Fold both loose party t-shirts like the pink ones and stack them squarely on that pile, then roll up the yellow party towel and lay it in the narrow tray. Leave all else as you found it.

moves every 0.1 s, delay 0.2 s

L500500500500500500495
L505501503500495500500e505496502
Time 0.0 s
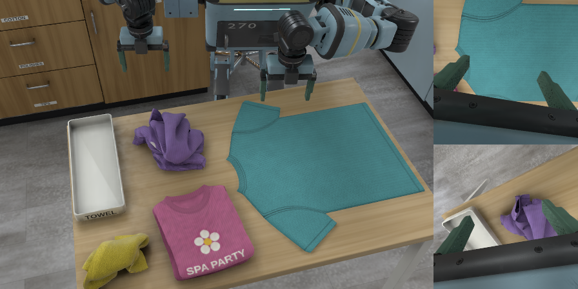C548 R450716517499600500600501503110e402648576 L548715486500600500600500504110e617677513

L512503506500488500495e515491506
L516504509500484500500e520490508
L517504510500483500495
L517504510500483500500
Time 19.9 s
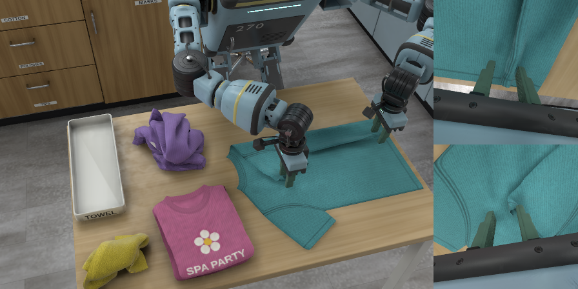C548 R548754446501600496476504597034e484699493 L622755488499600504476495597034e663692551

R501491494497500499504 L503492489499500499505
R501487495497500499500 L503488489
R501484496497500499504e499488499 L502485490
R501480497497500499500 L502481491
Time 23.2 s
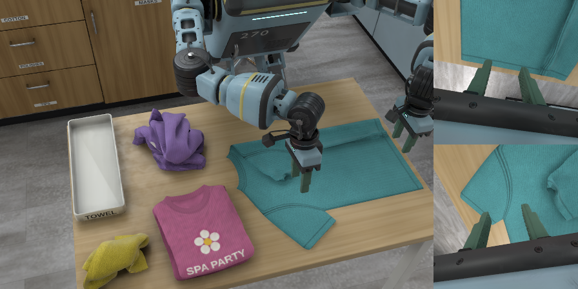C548 R553737430504598483476518595050e486689482 L628738466500600500476500597044e660684536

B511501499
B511501500
B511500501
B510500500
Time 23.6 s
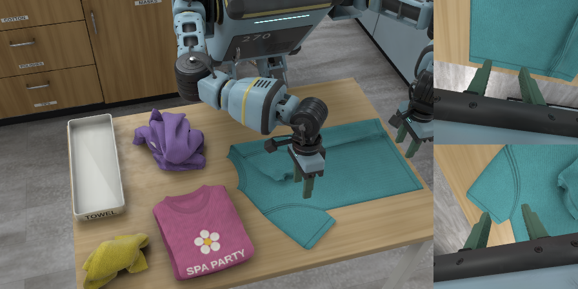C548 R554737426504598483476518595050e488689478 L629738461500600500476500597044e661684531

B510501500
B509501500
B509500500
B508500500
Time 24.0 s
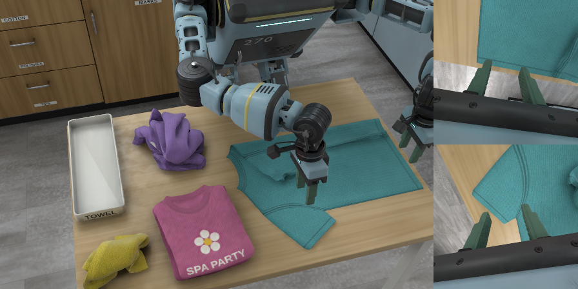C548 R556737421504598483476518595050e489689474 L631738457500600500476500597044e663684527

B508500500
B507501500
B507501500
B506500500
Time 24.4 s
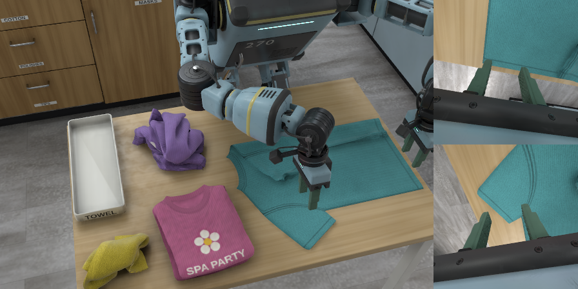C548 R557737418504598483476518595050e490689470 L632738453500600500476500597044e664684524

B505500500
B504500500
hold
B502500500
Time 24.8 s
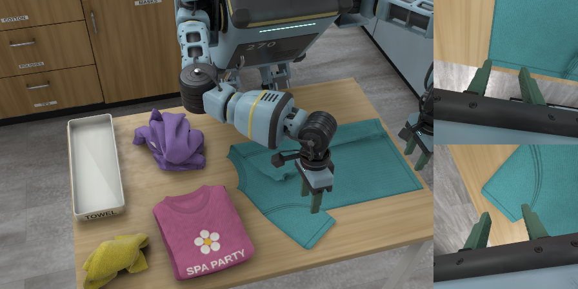C548 R557737416504598483476518595050e491689467 L632738451500600500476500597044e665684521

hold
hold
hold
hold
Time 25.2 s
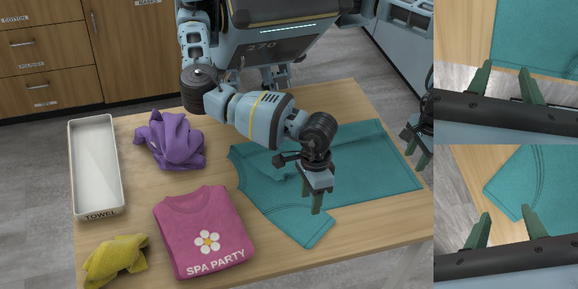C548 R558737415504598483476518595050e491689467 L633738450500600500476500597044e665684520

hold
hold
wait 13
R501508497502500499500 L500507498
R502515494505500497500 L500514495
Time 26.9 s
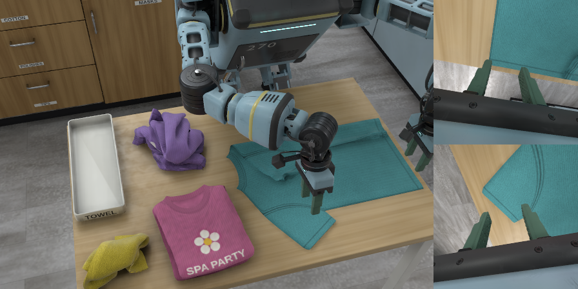C548 R558737415504598483476518595050e491689467 L633738450500600500476500597044e665684520

R503519493506500496500 L501518494
R503517493505499496497 L501517494
R503517494505499497500 L501517494
R503517493506500497500 L501516494
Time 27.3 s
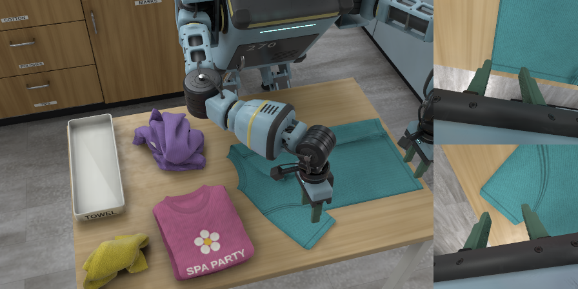C548 R558743413508599490477512596050e493693467 L633744448500600500476500597044e664686519

R503518493506500497500 L500517494
R502518493505500497500 L501517494
R503517493505500497500 L501517494
R503516493505499497500 L500516495
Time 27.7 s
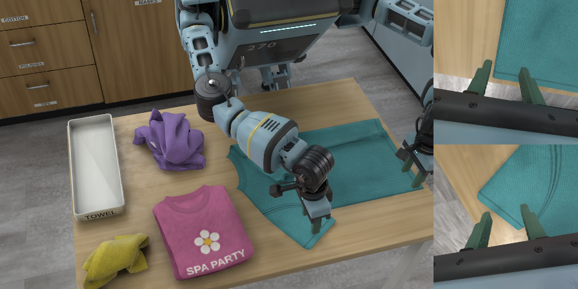C548 R560751410513599498476505597047e500697468 L633751446500600500476500597044e662690517

R502510496503499498500 L500509497
L500503499
hold
hold
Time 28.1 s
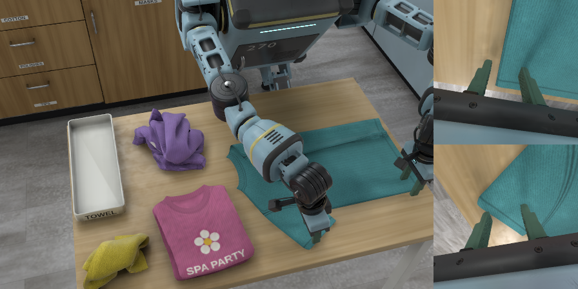C548 R561756408517598505476500597047e510699470 L633756444500600500476500597044e660693516

R500502499 L500502500
R500505500 L501504500
R500506500 L501506500
R500505500 L500506500
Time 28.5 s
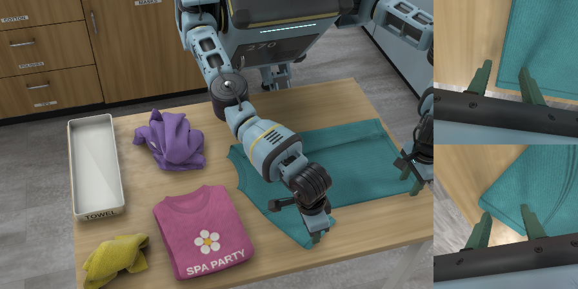C548 R560757408517599504476500597047e510700470 L633757444500600500476500597044e660694516

R500505500 L500505500
R500505500 L500504500
R500503500500500500497 L500503500
R500503500500500500509
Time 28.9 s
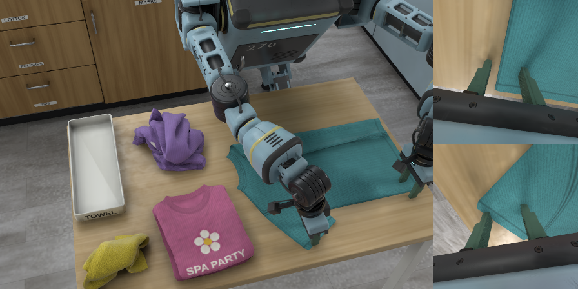C548 R560759408517598504476500597047e510701470 L633759444500600500476500597044e660695516

hold
hold
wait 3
R500503500500500500491 L500503500500500500493
hold
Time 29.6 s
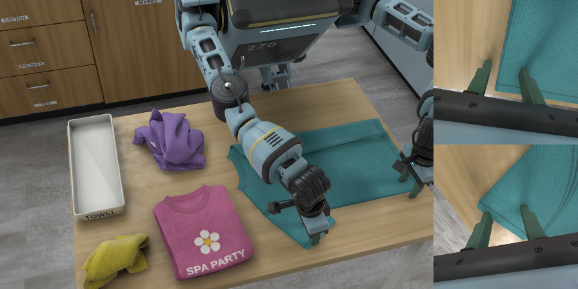C548 R560759408517598504476500597046e510701470 L633759444500600500476500597044e660695516

R499503501500501500490 L500502501500500500493
R499503502500501500495 L500503501
R499503503500500500490 L500503502500500500492
R499503504 L499502504
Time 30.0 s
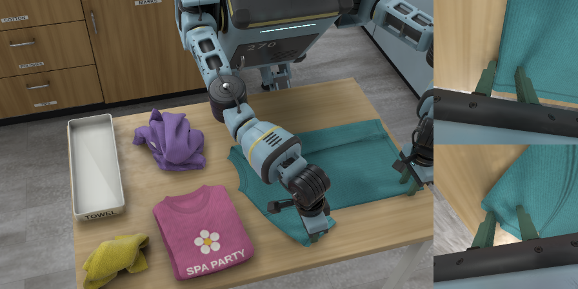C548 R560759408517598504476500597032e509701470 L633759445500600500476500597031e660695516

R498503504501500500495 L499503504500500500494
R498503504 L499503504
R499503505500500500492 L499503504500500500494
R499503505 L499503505
